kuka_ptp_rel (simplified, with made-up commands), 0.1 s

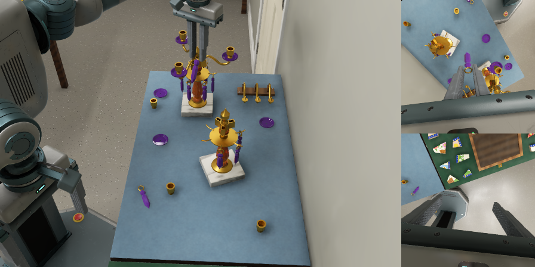R joints 109 47 -88 122 -70 97 -103, 479 -210 1179, 0 0 -100, 0 -100 0, 128. L joints 70 82 -46 129 104 -111 -42, 388 449 1139, -1 0 -100, -100 1 1, 21. Torso joints 767. Base. Camera 893 -414 1821, -35 61 -71, 87 50 0

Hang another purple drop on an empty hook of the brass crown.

L: PTP_REL {A1 -1.88, A2 -1.94, A3 -1.63, A4 0.59, A5 -2.82, A6 1.98, A7 -3.27}
L: GRIP(20.1)
